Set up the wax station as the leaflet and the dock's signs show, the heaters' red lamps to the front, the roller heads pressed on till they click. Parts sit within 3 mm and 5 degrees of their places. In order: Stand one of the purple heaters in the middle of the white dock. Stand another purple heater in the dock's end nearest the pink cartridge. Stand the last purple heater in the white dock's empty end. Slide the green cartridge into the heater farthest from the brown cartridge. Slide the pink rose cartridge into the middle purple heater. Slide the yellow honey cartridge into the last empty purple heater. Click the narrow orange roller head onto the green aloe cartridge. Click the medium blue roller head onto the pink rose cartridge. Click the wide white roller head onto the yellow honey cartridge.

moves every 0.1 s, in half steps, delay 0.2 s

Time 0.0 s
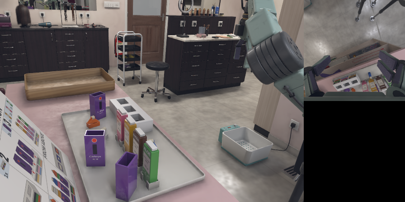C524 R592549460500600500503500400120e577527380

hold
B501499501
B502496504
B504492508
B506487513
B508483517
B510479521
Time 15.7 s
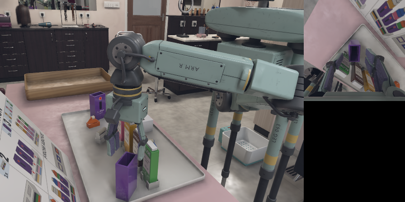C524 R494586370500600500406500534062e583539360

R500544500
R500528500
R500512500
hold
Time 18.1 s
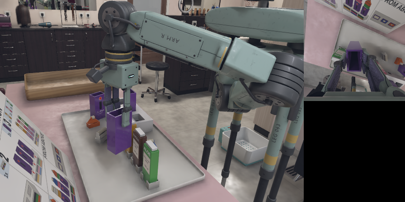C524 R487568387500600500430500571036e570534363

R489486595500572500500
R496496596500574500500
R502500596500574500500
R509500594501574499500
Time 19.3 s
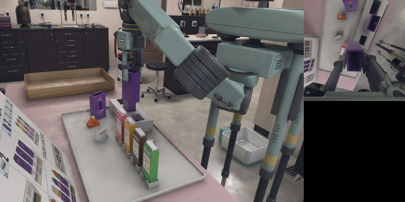C524 R493563450500600500580501560036e532539378

R511564518501512499500e493524493
R505546507501506499500e508504491
R501530501e515490492
R500516500e513490495
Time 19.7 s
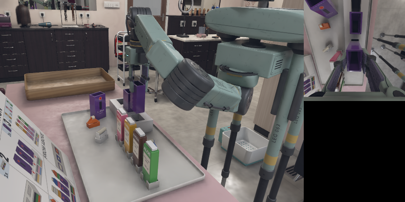C524 R496577456500600500589500546036e529544377

hold
R500502500
hold
hold
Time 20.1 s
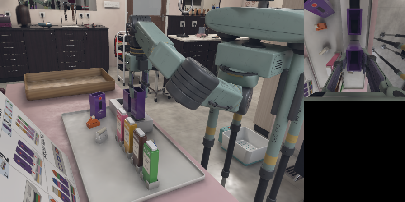C524 R496581457500600500589500545036e531543376

hold
R500502500
R500506500
R500512500
R500516500
R500522500
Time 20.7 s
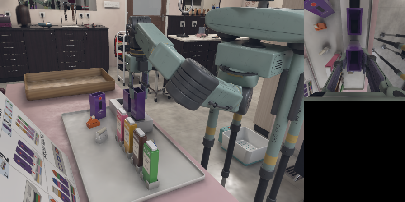C524 R496583457500600500589500545036e531543376

R500524500
R500524500
R500524500
R500518500
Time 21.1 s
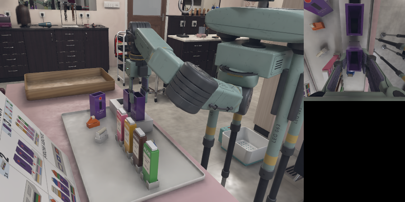C524 R496587457500600500589500545036e530545375

R500510500
hold
R500500500
hold
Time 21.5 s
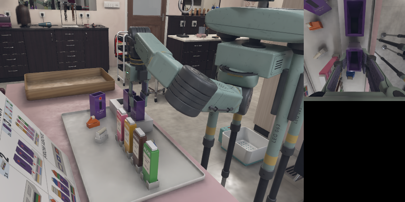C524 R496591457500600500589500545036e530547375

hold
R500500500500500500514
hold
hold
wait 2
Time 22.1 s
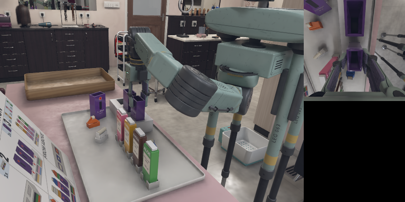C524 R496591457500600500589500545047e530547375

hold
R500496500
R500486500
R500466500
R500444500
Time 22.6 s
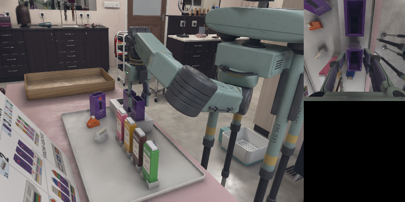C524 R496591457500600500589500545050e530547375

R499442501
R497458503500502500500
R482478508500514500512
R458492519500532500500
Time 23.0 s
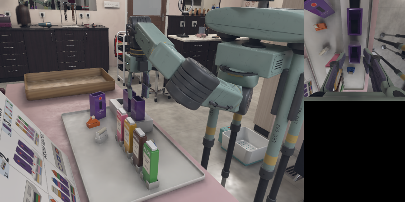C524 R496581457500600500589500545050e531542376

R434500531500550500500
R415502539499564501500
R407502543499570501500e443500562
R404500545499574501500e448496566
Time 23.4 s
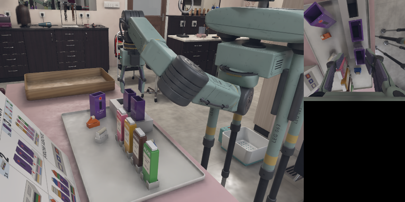C524 R486578462501600500598499519062e520545385

R406498544500572503500e448506566
R411502541501568501500
R422510535501558501500e464506557
R439522528500546503500e481494542
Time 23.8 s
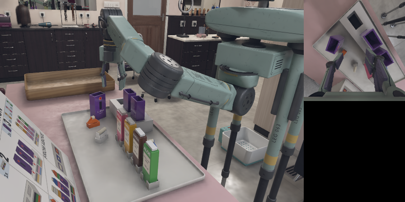C524 R466578471501600500595499467062e509546399

R457528520500534503500e488500525
R474530511500522503500
R483526506500512503500
R492514503
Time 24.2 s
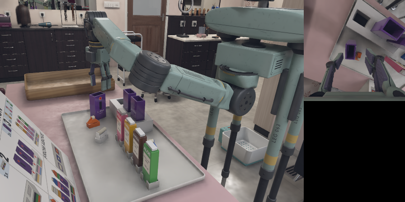C524 R455582476501600500581499441062e506546406

R499504501501502501500
R500500500
R499500499500500500500
hold
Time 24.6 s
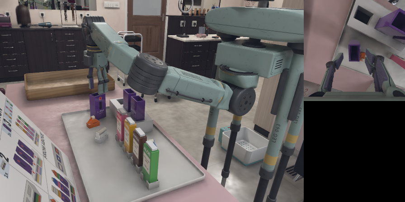C524 R453585477500600500577500437062e505548406

hold
R500508500
R500520500
R500540500
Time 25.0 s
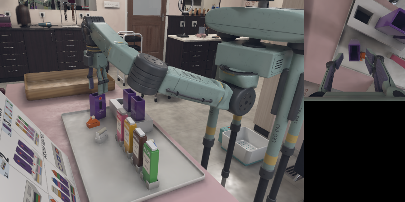C524 R453585477500600500577500437062e505548406

R500552500500500500481
R500546500
R499526499
R500512500
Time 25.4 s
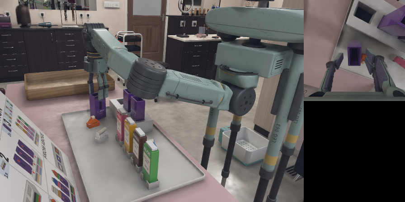C524 R453593477500600500577500437061e504551405

R500504500
hold
hold
R500500500500500500488
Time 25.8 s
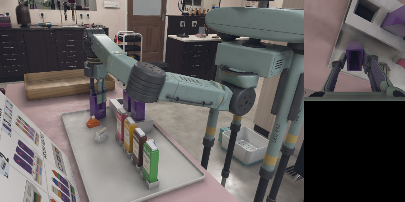C524 R453597477500600500577500437043e504553404

hold
hold
hold
hold
hold
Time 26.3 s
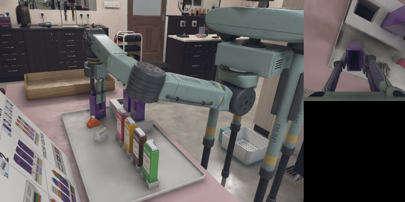C524 R453597477500600500577500437036e504553404

R500494500500500500493
R500484500
R501464501500498500500
R503436503500494500500
R513426509500482500504
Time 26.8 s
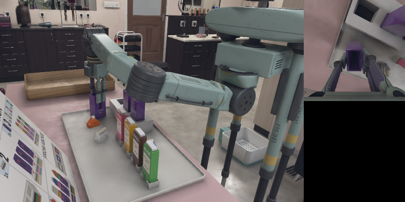C524 R453594477500600500578500437036e504551405

R528436520500464500500
R541458529500448500500
R548480536500434500500
R554494539500426500500
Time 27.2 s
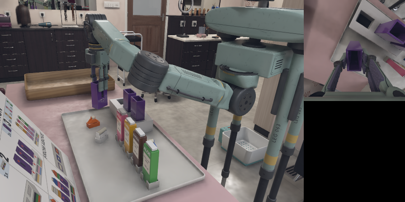C524 R457581480500600500588500453036e506543408

R554500539500426500500
R553500537501428499500
R551498539501430499500e498496511
R544498532500440500500e493504510
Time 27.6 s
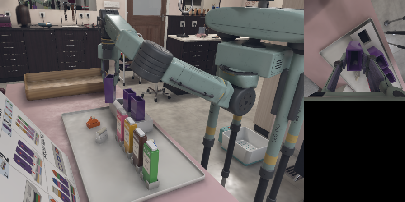C524 R468580488499600500600501503036e508537409

R532500524500456500500
R518502513501472499500
R510506507501486499500
R503508503500494500500
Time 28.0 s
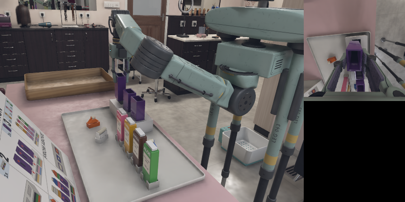C524 R476580494499600500592501539036e508536411

R501508501
hold
R500502500
hold
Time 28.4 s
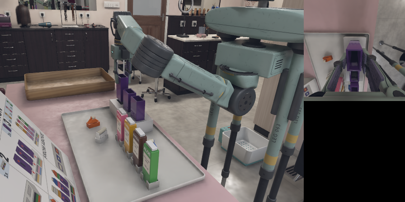C524 R477581495500600500589500545036e508536411

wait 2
R501502499
R501506499
R501512499
R500516500
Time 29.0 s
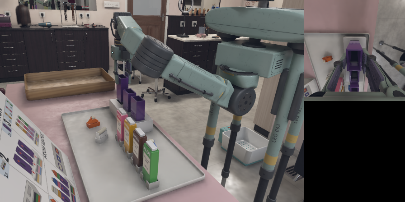C524 R477582495500600500589500545036e508536411

R499522499
R500526500
R500526500
R500524500
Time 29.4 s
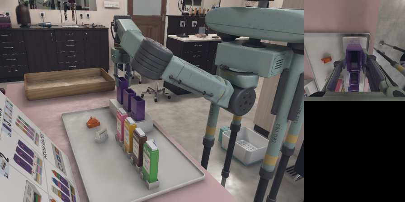C524 R477585494500600500589500545036e507538410

R500516500
R500510500
hold
hold
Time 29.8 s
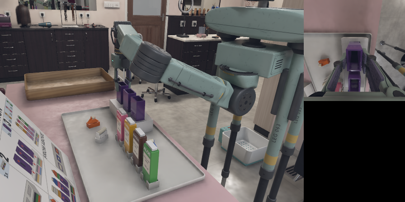C524 R477590494500600500589500545036e506540409

hold
R500500500500500500514
hold
hold
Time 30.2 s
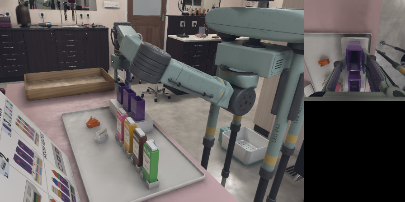C524 R477591494500600500589500545036e506540409

hold
hold
hold
R501494499
